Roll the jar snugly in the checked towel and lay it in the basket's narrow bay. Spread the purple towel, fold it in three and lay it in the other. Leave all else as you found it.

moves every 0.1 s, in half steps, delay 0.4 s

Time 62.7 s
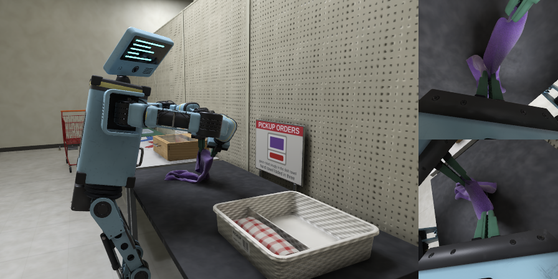C509 R507580640476574563597514520003e499528532 L492581666500600502419501441005e435523716

hold
R500500502
hold
hold
hold
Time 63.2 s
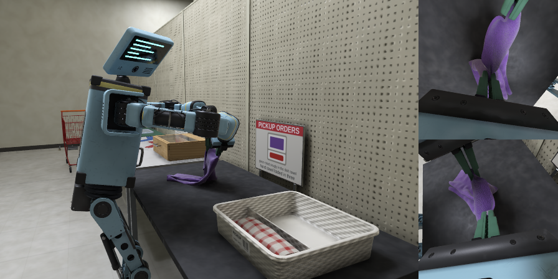C509 R511577632481574564596500528003e497526524 L499578659500600500412500453005e440522709

L500500502
hold
hold
hold
hold
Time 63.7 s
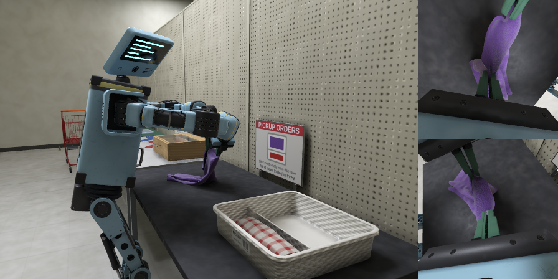C509 R512577632481574564596500528003e497526524 L499578659500600500412500452005e440522709

hold
hold
hold
hold
hold
